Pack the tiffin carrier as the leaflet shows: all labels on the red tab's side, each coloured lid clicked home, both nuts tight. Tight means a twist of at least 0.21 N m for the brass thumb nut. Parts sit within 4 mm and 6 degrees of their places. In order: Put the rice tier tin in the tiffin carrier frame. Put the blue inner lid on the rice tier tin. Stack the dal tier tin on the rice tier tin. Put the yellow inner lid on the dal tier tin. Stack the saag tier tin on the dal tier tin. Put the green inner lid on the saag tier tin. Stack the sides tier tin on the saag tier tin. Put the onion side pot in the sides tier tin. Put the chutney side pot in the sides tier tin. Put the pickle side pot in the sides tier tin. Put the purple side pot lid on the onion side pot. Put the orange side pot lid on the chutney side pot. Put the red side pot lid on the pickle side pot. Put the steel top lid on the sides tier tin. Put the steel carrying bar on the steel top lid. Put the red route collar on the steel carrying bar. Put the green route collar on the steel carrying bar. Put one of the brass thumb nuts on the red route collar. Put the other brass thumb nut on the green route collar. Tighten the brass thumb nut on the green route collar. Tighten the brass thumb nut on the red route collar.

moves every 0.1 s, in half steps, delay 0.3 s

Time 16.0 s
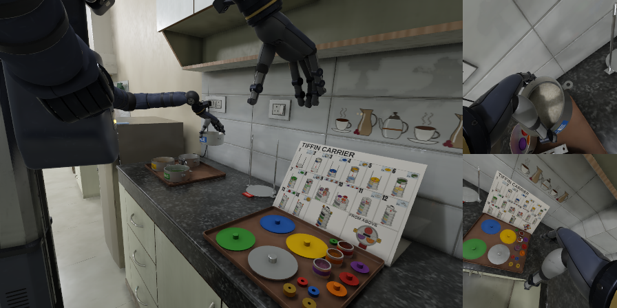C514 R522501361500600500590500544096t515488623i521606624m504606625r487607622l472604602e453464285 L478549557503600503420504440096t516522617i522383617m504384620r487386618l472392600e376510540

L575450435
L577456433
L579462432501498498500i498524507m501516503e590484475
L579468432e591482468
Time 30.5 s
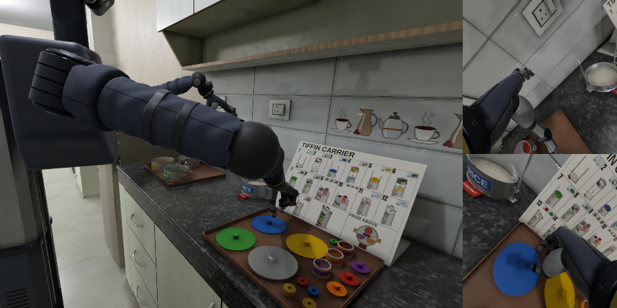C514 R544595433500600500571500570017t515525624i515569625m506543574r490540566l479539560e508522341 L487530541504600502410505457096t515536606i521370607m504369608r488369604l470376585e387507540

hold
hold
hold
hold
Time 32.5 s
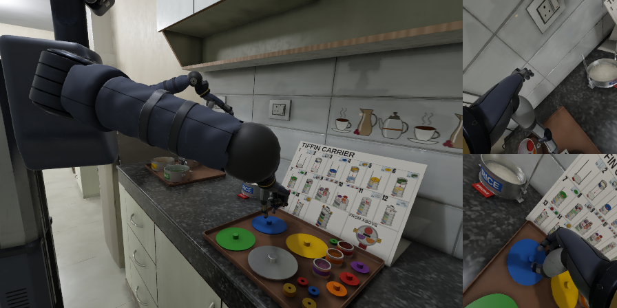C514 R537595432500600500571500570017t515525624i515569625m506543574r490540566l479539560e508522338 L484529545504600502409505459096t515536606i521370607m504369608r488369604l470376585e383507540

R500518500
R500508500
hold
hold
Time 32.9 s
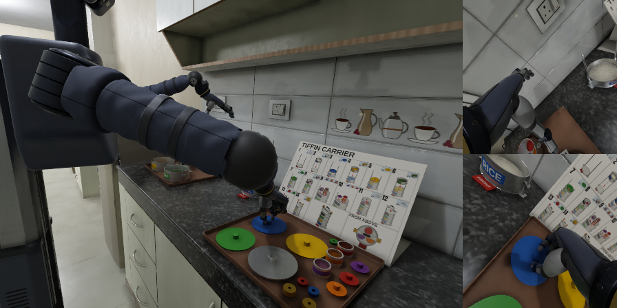C514 R536602432500600500571500570017t515525624i515569625m506543574r490540566l479539560e507526339 L484529545504600502409505459096t515536606i521370607m504369608r488369604l470376585e383507540

R502502499t500505500i500497500
R502504499i500496500
R502504499t500505500i500496500
Rt500505500i500496500
Rt500505500i500496500
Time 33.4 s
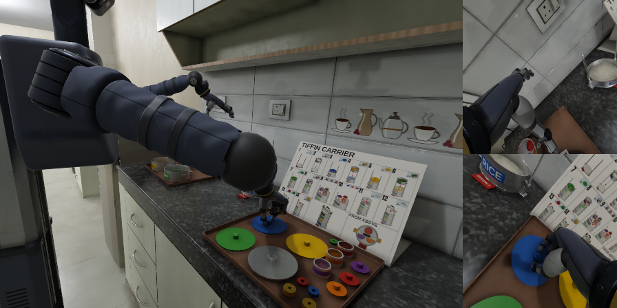C514 R536603432500600500571500570015t515526624i515568625m506543574r490540566l479539560e507526339 L484529545504600502409505459096t515536606i521370607m504369608r488369604l470376585e383507540

Rt500505500i500496500
Rt500506500i499500500
Rt500507500i500501500
Rt500508499
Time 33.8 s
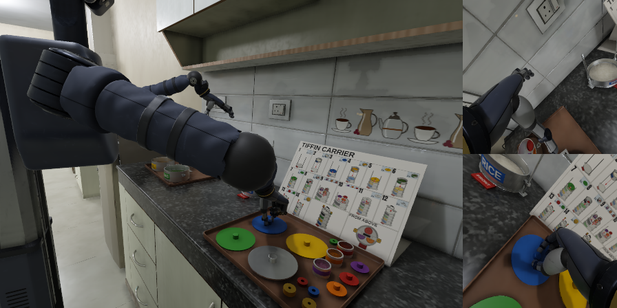C514 R537603432500600500571500570009t515530625i515564625m506543574r490540566l479539560e507526340 L484529545504600502409505459096t515536606i521370607m504369608r488369604l470376585e383507540

Rt500508499
Rt501512496i502487496m500500499r500500499l500500499
Rt502521491i504475491m500500497r500500497l501500497
R499500498t504530485i506467485
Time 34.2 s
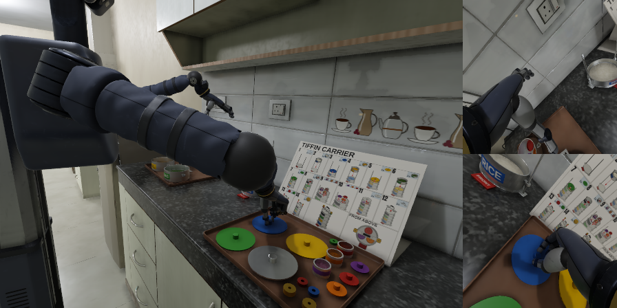C514 R537603432500600500571500570005t515535625i515565626m506543574r490540566l479539560e507526340 L484529545504600502409505459096t515536606i521370607m504369608r488369604l470376585e383507540

R499488498m500500497r500500497l501501497
R500468500m500500497r500500497l501500497
R502438506500502500500m500500497r500500497l500500498
R505416511500504500500m500500497r500500497l500500498e513456501
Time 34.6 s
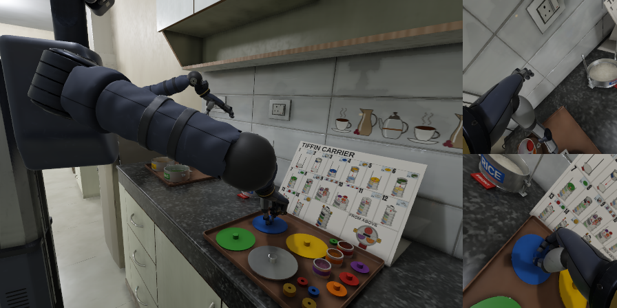C514 R537603432500600500571500570002t515537624i516563625m507543572r490540564l479539557e507526339 L484529545504600502409505459096t515536606i521370607m504369608r488369604l470376585e383507540

R509406524500504500500e516448512
R513402538500506500500m500500497r500501497l500501498
R515404548500508500500
R518406551498508501500m500500497l500501498
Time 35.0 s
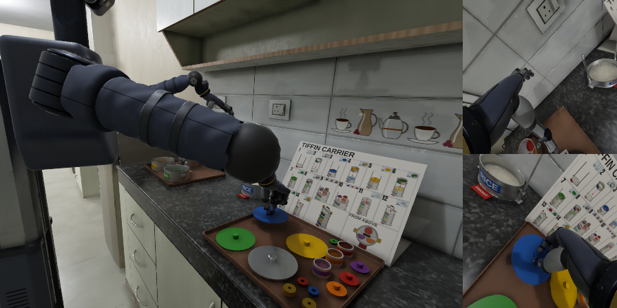C514 R537591433500600500572500569001t515537624i515563625m507544569r490540560l479539554e508521338 L484529545504600502409505459096t515536606i521370607m504369608r488369604l470376585e383506540

R521408552498506501500m500500497r500501498
R520408555500506500500
R520408557500508500500e507456560
R520410557500508500500m500501499r499501499l500501499e504454565
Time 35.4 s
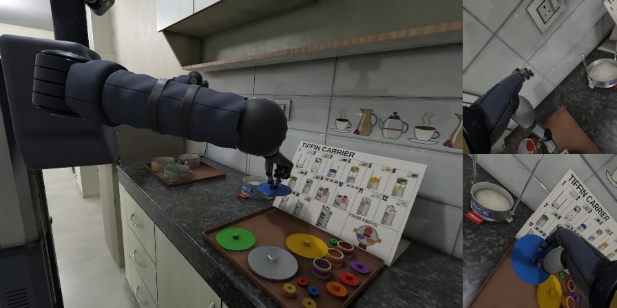C514 R541571442500600500576500566001t515537624i515563625m507544565r490541558l479541552e511512346 L484529545504600502409505459096t515536606i521370607m504369608r488369604l470376585e383506540

R523412558500508500500e500454566
R521416559500508500500e495456570
R520422557502508499500e492460567
R518436551502508499500
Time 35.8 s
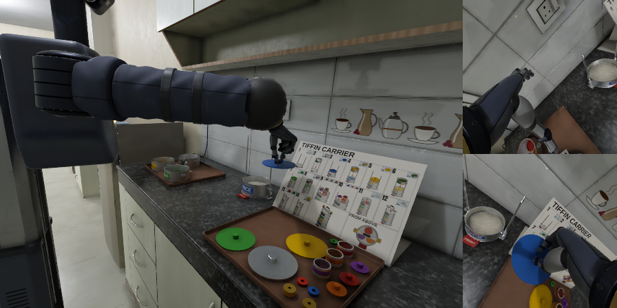C514 R545551454500600500579500561002t515537624i515563625m507544563r490542556l478541551e513503358 L484529545504600502409505459096t515536606i521370607m504369608r488369604l470376585e383506540

R515458539499508498500
R510480526499506498500
R506492515
R503500503502502499500
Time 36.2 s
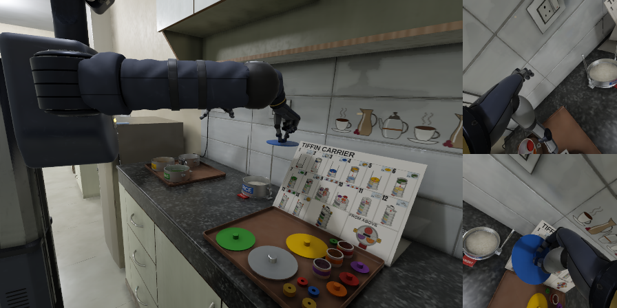C514 R550535466499600500582500557002t515537624i515563625m507545563r490542556l478542551e511494373 L484529545504600502409505459096t515536606i521370607m504369608r488369604l470376585e383506540

hold
R499500498
B500500502
B500500511
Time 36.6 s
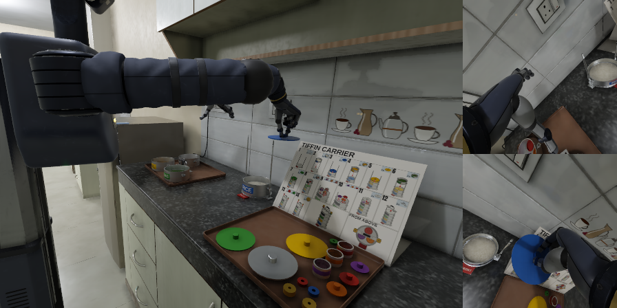C514 R551533470500600500584500554002t515537624i515563625m507545563r490542556l478542551e510493378 L484529545504600502409504459096t515536606i521370607m504369608r488369604l470376585e383506540

B500500529
R497500503 L497500503 B500500546
B500500556
R493498506 L493502504 B500500556
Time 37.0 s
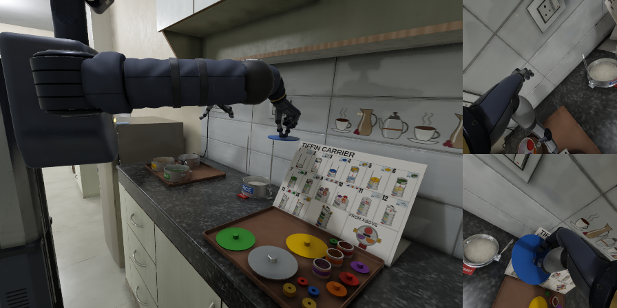C514 R550533471500600501584500555002t515537624i515563625m507545563r490542556l478542551e510493379 L482529545504600502409504458096t515536606i521370607m504369608r488369604l470376585e381506540

B500500547
B500500530
R507500494 L507496494
R508500492 L509498493
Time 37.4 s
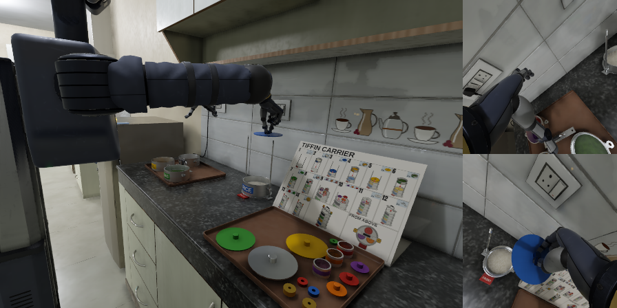C514 R537533495500600501574500567002t515537624i515563625m507545563r490542556l478542551e512493397 L459529558504600503417504445096t515536606i521370607m504369608r488369604l470376585e360506537

L507498496
hold
hold
Rt503529487r500501500
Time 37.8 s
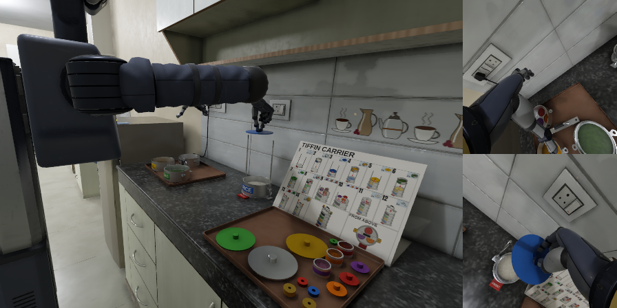C514 R532533502500600500571500571002t515537624i515563625m507545563r490542556l478542551e512493404 L451529561504600503420505441096t515536606i521370607m504369608r488369604l470376585e353506535

R500500500
hold
hold
hold
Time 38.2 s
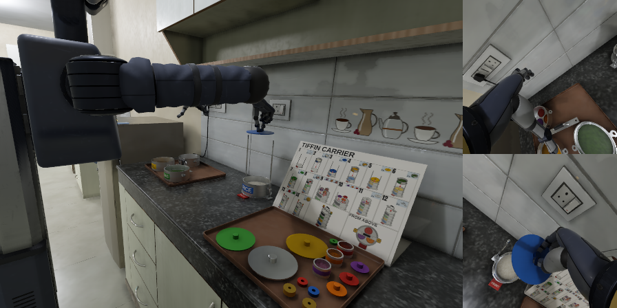C514 R532533502500600501571500571002t515537624i515563625m507545563r490543556l478542551e512493404 L451529561504600503420505441096t515536606i521370607m504369608r488369604l470376585e353506536

R498504501
R498514501498500501500
R499540498
R501566498
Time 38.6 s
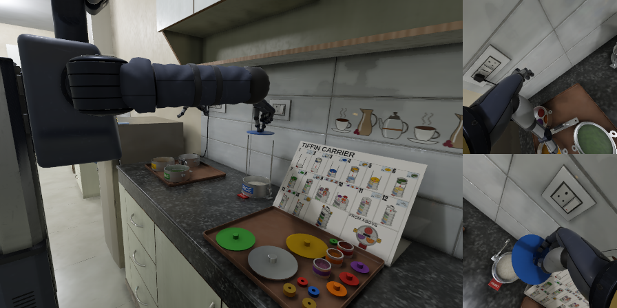C514 R533533502500600501571500571002t515537624i515563625m507545563r490543556l478542550e512493404 L451529561503600503420505441096t515536606i521370607m504369608r488369604l470376585e353506536

R502584499
R500590500
R498592501e498542499
R499592498e497538503
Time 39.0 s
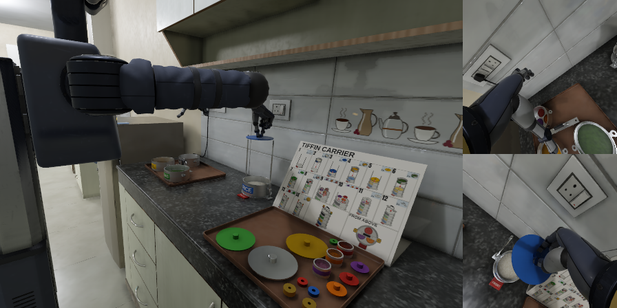C514 R532541502499600500571501571002t515537624i515563625m507545563r490543556l478542550e512497404 L451529561504600503420505441096t515536606i521370607m504369608r488369604l470376585e353506536

R500592500
R499594498
R500590500
R502584499
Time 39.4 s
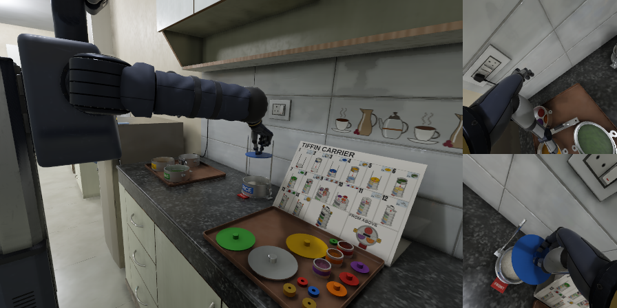C514 R533560502499600500571501571002t515537624i515563625m507545563r490543556l478542550e512507404 L451529561504600503420505441096t515536606i521370607m504369608r488369604l470376585e353506536

R500564500
R498542499
R499520498
R499508498
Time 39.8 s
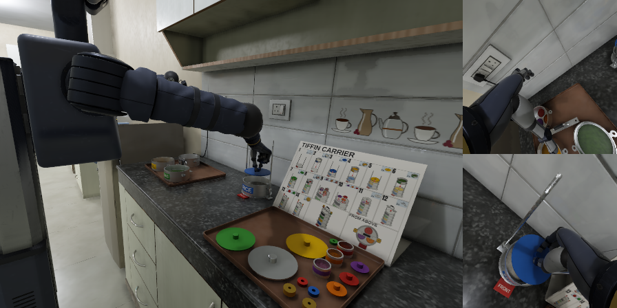C514 R533580502499600499571501571002t515537624i515563625m507545563r490543556l478542550e509517405 L451529561503600503420505441096t515536606i521370607m504369608r488369604l470376585e353506536

hold
R500500500
hold
hold
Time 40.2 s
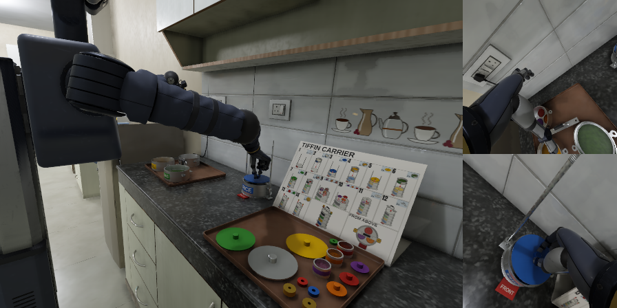C514 R533586502499600500571501571002t515537624i515563625m507545563r490543556l478542550e508520406 L451529561504600503420505441096t515536606i521370607m504369608r488369604l470376585e353506536

R501504498501500502500
R501512498501500504500e500500500
R501522498
R500528500
R498528501
R500522500
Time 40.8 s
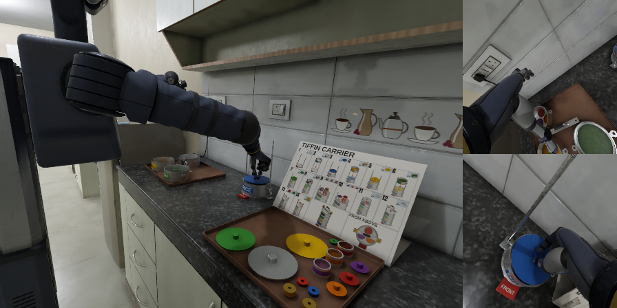C514 R533587502498600500571501571002t515537624i515563625m507545563r490543556l478542550e508521405 L451529561504600503420505441096t515536606i521370607m504369608r488369604l470376585e353506536

R500518500
R500518500
R499520498
R500526500
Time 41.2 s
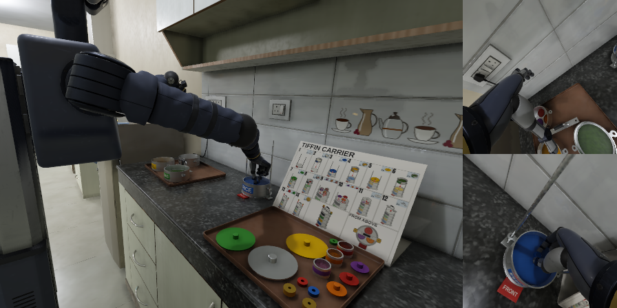C514 R533593502498600500571502571002t515537624i515563625m507545563r490543556l478542550e506523406 L451529561503600503420505441096t515536606i521370607m504369608r488369604l470376585e353506536

R500526500
Rt504531485i505471487
hold
hold
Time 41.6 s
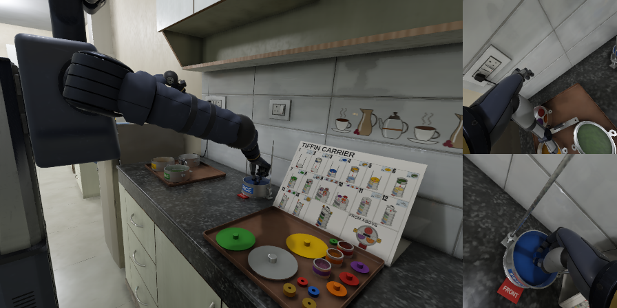C514 R533593502498600501571500571002t515536625i515562625m507545563r490543556l478542550e506524407 L451529561504600503420505441096t515536606i521370607m504369608r488369604l470376585e353506536

R498516501
R498508501
R498502501
R498494501
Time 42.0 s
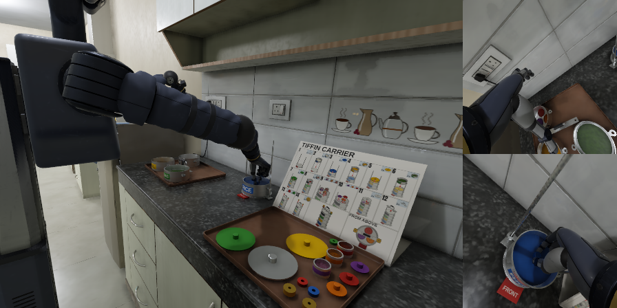C514 R533593502498600501571501570002t516536624i517562625m507545563r490543556l478542550e506524407 L451529560504600503420505441096t515536606i521370607m504369608r488369604l470376585e353506536

hold
hold
hold
hold
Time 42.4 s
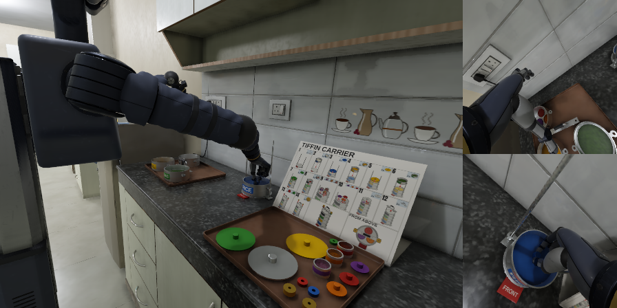C514 R533593502498600500571501570002t516536624i517562625m507545563r490543556l478542550e506524406 L451529561503600503420504441096t515536606i521370607m504369608r488369604l470376585e353506536

hold
R498498501t501516494i501484494 L488512503
R498500501t499500500i500499500 L476528509
Rt500499500i500501500 L457550516
R499496498t500498500i501503500 L441570521
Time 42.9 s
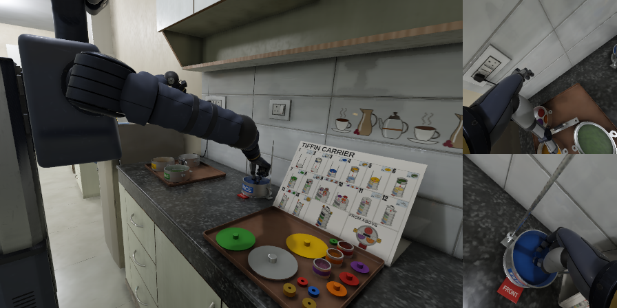C514 R533593502498600500571501571002t516537624i517562625m507545563r490543556l478542550e506524406 L451529561504600503420505441096t515536606i521370607m504369608r488369604l470376585e353506536

R499484498t501497500i501503500 L432582525
R499464498t500490500i500507500m500499503r500499502l500499501 L431584528
R499434498t500491500i499506500m500499506r500497504l501498505e518462489 L431584528
R502408499i498502500r500499505l500499504e521446486 L430584526
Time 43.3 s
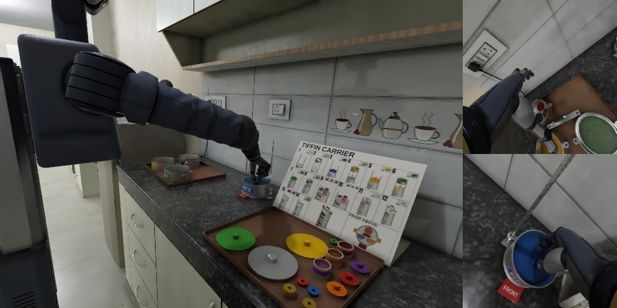C514 R533592502498600500571501571007t515534625i517565626m507545563r490543556l478542550e506524406 L441541565503600503420505441096t515536606i521370607m504369608r488369604l470376585e344507533

R502394499i498498500m499500506r500499503l501498504 L430586526
R499390498m499500506r500500502l501499504 L431586528
R499386498501502502500m500500502r500500502l501499504 L430586530
R500388492m500500502r500500502e513442488 L431586528
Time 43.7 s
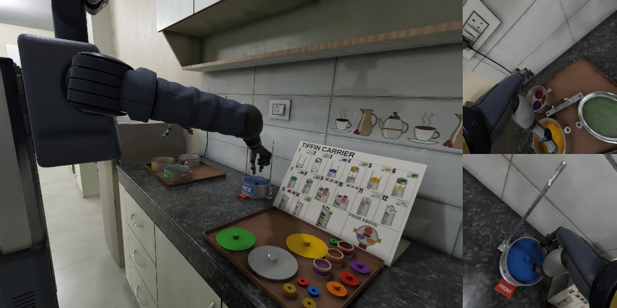C514 R533577502498600501571501571018t516525625i516571626m507544568r490541560l478540555e509516404 L427559571504600503419504441096t515536606i521370607m504369608r488369604l470376585e331505528

R498396471500508500500m500500502r500500502e517444472 L434582525
R497406445498514501500r500500502l500500501e522448454 L440574523
R497424422498516501500r500500502 L457552516500500500500
R500440404498518501500 L474532510
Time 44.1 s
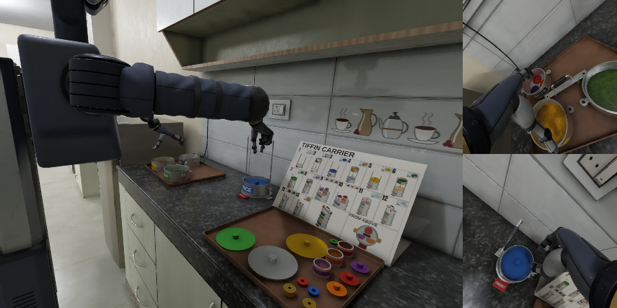C514 R533553500498600501572501570017t516524625i515569626m506543572r490541563l479539559e513505402 L412578577504600503419504441096t515536606i521370607m504369608r488369604l470376585e325504525

R506456395498518501500r500499501 L487516504
R509464392500518500500r500499501 L496506501
R512472389498518501500e513482407
R516476387498518501500 L500500500
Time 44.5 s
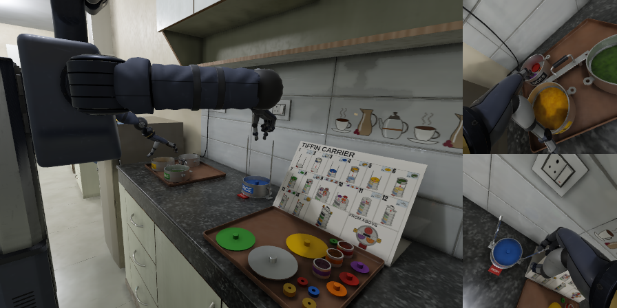C514 R532538483498600501580501560017t516524625i515569626m506543574r490541565l479539559e518496389 L403588581504600503419504441096t515536606i521370607m504369608r488369604l470376585e325504524

R521482390498518501500
R527486390498518501500
R534490391498518501500
R538492392498516501500e486500404
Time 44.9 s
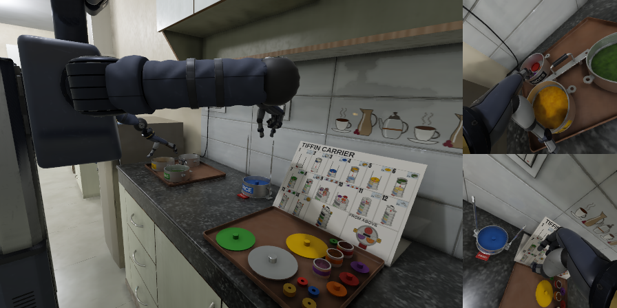C514 R535532460499600501587500549017t516524625i515569626m506543574r490540566l479539559e521493369 L403589581504600503419504441096t515536606i521370607m504369608r488369604l470376585e325505524

R541494393498516501500e480498408
R545494396498518501500e477500417
R550496399498518501500e474506424
R555500401498518501500e472504431
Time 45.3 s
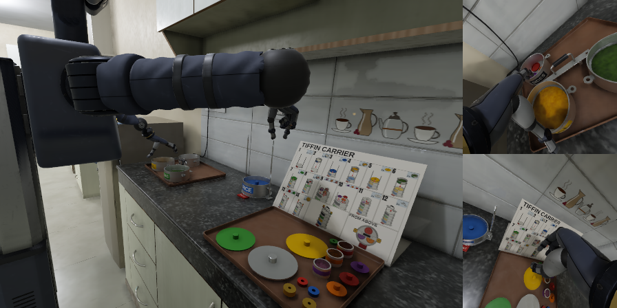C514 R542529437499600501593500538017t516524625i515569626m506543574r490540566l479539559e519493349 L403588581504600503419504441096t515536606i521370607m504369608r488369604l470376585e325505524

R557500409499520498500
R554500420499520498500
R540502443500516500500
R524502466498512501500
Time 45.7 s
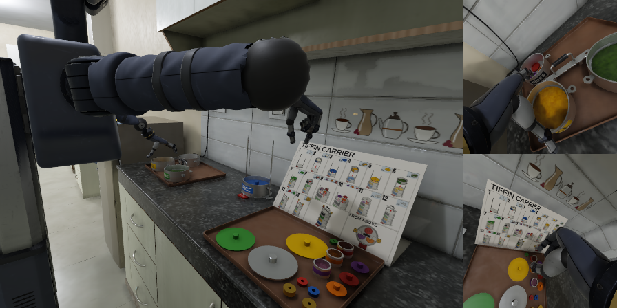C514 R553529415499600500597501525017t516524625i515569626m506543574r490540566l479539559e513494332 L403589581504600503419504441096t515536606i521370607m504369608r488369604l470376585e325505524

R511500487
R503500497499502498500
hold
hold
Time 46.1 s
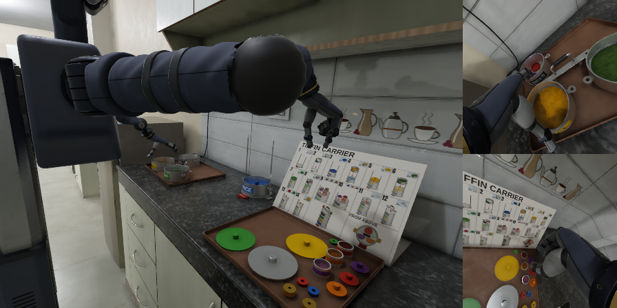C514 R560529404499600500599501514017t516524625i515569626m506543574r490540566l479539559e510495325 L403588581504600503419504441096t515536606i521370607m504369608r488369604l470376585e325505524

hold
hold
hold
hold
L502500499
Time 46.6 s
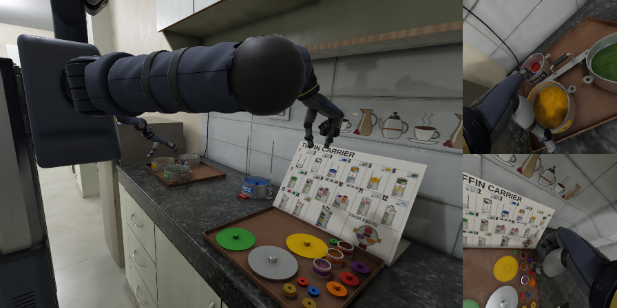C514 R560529404500600500599500514017t516524625i515569626m506543574r490540566l479539559e510495325 L403588581504600503419504441096t515536606i521370607m504369608r488369604l470376585e325505524

hold
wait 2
L499510498
L499520498
L499530498
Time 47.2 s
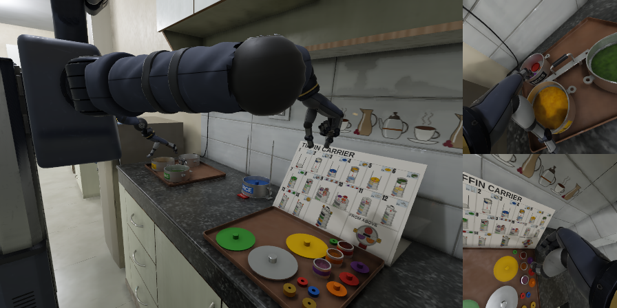C514 R560529404500600500599500514017t516524625i515569626m506543574r490540566l479539559e510495325 L404589581503600503419504441096t515536606i521370607m504369608r488369604l470376585e325505524

L498534501
L500530500
L500520500
L500510500
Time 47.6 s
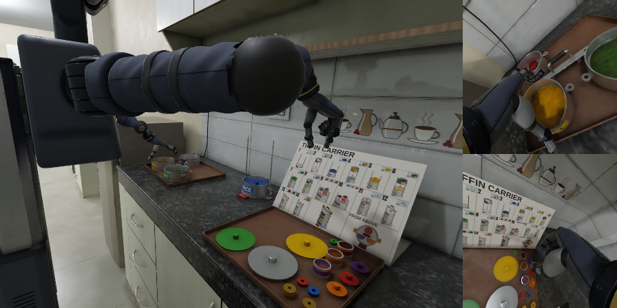C514 R560529404500600500599500514017t516524625i515569626m506543574r490540566l479539559e510495325 L404593580504600503419504441096t515536606i521370607m504369608r488369604l470376585e326506525

hold
hold
hold
L500502500i500505504m500504504r500505504l501504505
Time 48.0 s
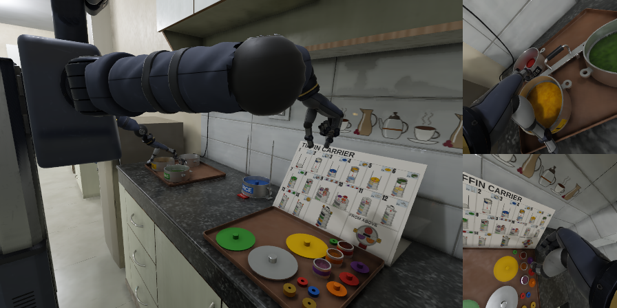C514 R560529404500600500599500514017t516524625i515569626m506543574r490540566l479539559e510495325 L404597580504600503419504441096t515536606i521370607m504369608r488369604l470376585e327509525

L498502499i500512510m500512510r500513510l502511511
L498502499i500512510m500512510r500512510l502511511
Li500513509m499513509r500511509l501511509
Lt500499501i500503501m499502501r500505504l500503502
Lt500492506i499506502m500501499
Lt500484511i499510504m500503499
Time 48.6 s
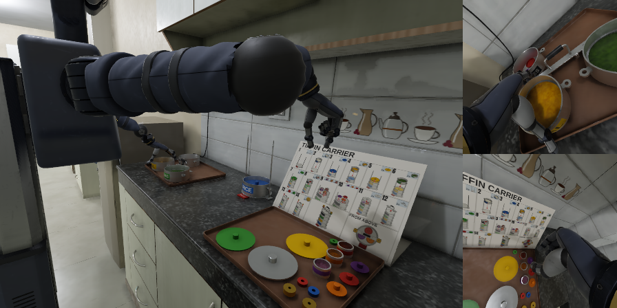C514 R560529404500600500599500514017t516524625i515569626m506543574r490540566l479539559e510495325 L403597580504600503419505441096t515536606i521378614m505379616r488379613l471385594e327509525

Lt500478513i499515506m500506501r500505502
Lt500481509m500506501r500506502
Lt499479509i499521508m500513505r500507502l500504504
Li499522508m501514505l501505504
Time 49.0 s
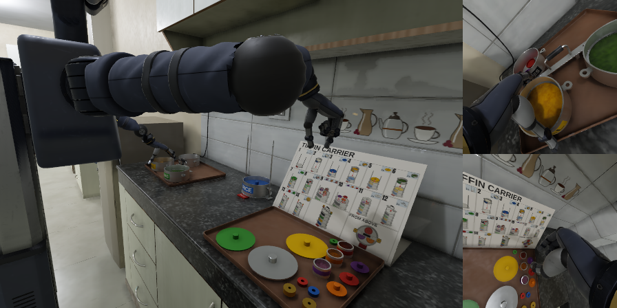C514 R560529404500600500599500514017t516524625i515569626m506543574r490540566l479539559e510495325 L404597580503600503419504441096t516529613i521382616m504382617r488384616l471388596e327509525

Lt498481507
hold
hold
Lt497484505i499523507r501505502
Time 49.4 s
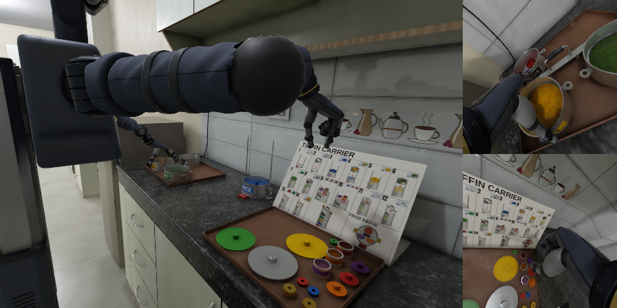C514 R560529404500600500599500514017t516524625i515569626m506543574r490540566l479539559e510495325 L404597580504600503419505441096t517525616i521383618m504384619r487386617l472392600e327509525

hold
L498502501t496486505i499523508r501506502
L498488499
L499468498t495487505i499524508r502507502
L505436496
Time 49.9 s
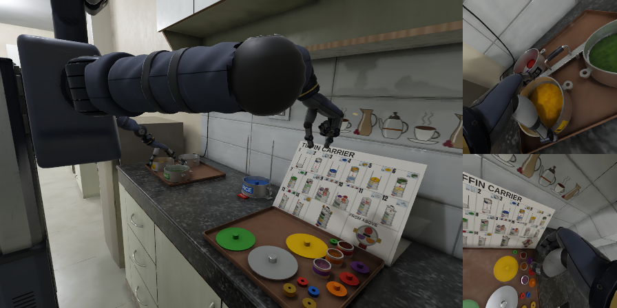C514 R560529404500600500599500514017t516524625i515569626m506543574r490540566l479539559e510495325 L404597580505600503419506441096t517522617i522383617m504383619r487386617l472393600e327508525

L513414488t496487504i498523507
L533408468
R501500496 L552416448
L566428438
